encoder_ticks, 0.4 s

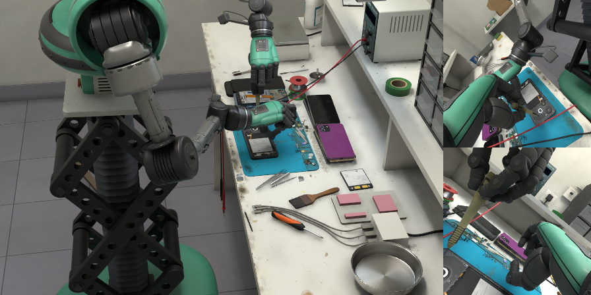R joints 18 20 -73 93 122 55 -87, 429 51 816, 61 12 -79, 77 16 62, 16, tips 17 25 106, 17 68 107, 6 44 74, -10 41 66, -21 39 60. L joints 51 63 -73 108 104 -54 -68, 363 148 889, 0 -7 -100, 10 99 -7, 6, tips 15 -36 125, 23 -56 125, 6 -58 125, -10 -41 60, -21 -40 55. Torso joints 343. Base. Camera 75 -1509 1888, 9 81 -58, 99 -12 -1
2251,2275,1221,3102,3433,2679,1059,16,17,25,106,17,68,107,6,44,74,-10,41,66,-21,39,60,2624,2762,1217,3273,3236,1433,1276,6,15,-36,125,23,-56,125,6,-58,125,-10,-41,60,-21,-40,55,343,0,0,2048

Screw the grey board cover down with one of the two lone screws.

2251,2275,1221,3102,3433,2679,1059,16,17,25,107,17,68,108,6,44,74,-10,41,66,-21,39,60,2646,2747,1204,3289,3181,1417,1344,0,15,-41,123,23,-53,124,6,-55,124,-10,-41,60,-21,-40,55,343,0,0,2048
